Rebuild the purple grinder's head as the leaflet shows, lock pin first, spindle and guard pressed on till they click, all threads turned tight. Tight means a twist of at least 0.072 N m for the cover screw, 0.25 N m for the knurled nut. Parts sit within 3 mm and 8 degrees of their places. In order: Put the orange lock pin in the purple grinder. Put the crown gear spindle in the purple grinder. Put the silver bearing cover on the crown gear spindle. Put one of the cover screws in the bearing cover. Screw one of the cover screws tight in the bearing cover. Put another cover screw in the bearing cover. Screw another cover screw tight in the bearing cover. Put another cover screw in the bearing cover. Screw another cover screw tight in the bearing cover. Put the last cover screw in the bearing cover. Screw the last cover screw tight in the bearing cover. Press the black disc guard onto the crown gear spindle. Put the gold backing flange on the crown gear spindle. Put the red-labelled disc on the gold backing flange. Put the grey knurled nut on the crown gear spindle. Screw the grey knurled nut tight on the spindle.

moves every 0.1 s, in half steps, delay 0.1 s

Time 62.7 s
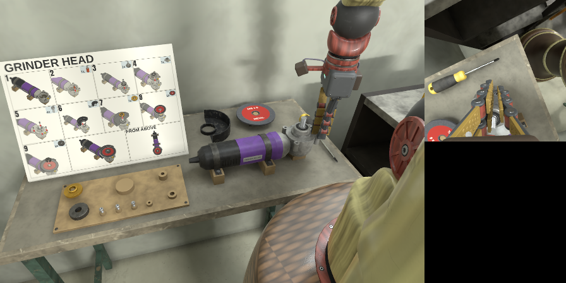C539 R568608394500600500484500401007e560448343

R500498494500534500500
R499496499500490500500
hold
hold
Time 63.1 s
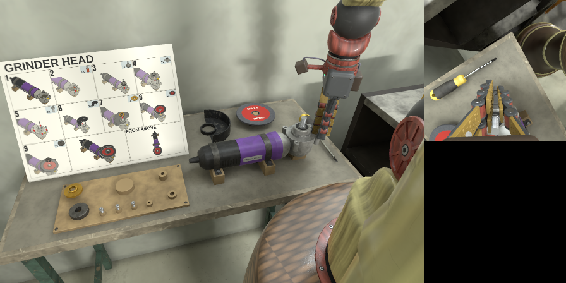C539 R568608394500600500479500402007e560448343

hold
hold
R500498497500512500500
R500498497501526501500
R500498494501534501500
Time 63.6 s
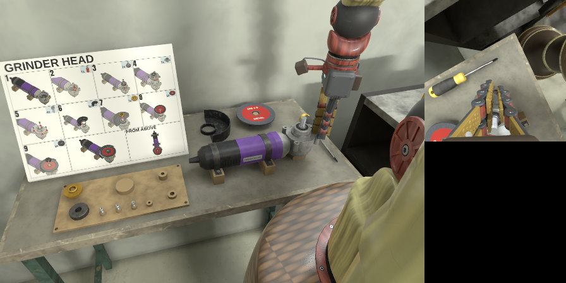C539 R568608394500600500476500403007e560448343

R499498496500536500500
R499498496500534500500
R499498496500534500500
R499498496500534500500
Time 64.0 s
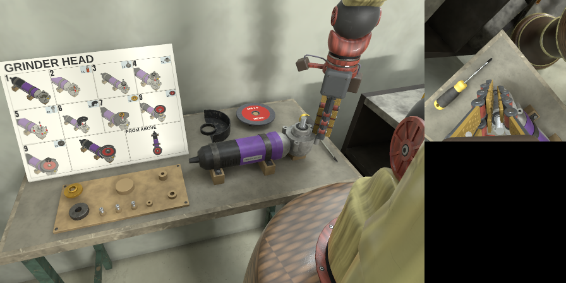C539 R568608394500600500454500411007e561447343

R499498496500534500500
R499498496500534500500
R497498497500534500500
R497498497500534500500
